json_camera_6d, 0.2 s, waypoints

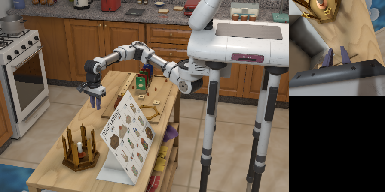R -251 55 1881, 1 88 48, -83 -26 49, 24. Base. Camera 1181, -2 -87 -49
{"arm": {"position": [-0.251, 0.055, 1.881], "rotation": [-0.555, 0.405, -0.727, -0.832, -0.262, 0.489], "gripper": 0.024}, "base": [0.000, 0.000, 0.000]}

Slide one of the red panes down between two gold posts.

{"arm": {"position": [-0.228, 0.032, 1.928], "rotation": [-0.649, 0.377, -0.660, -0.760, -0.302, 0.575], "gripper": 0.024}, "base": [0.000, 0.000, 0.000]}
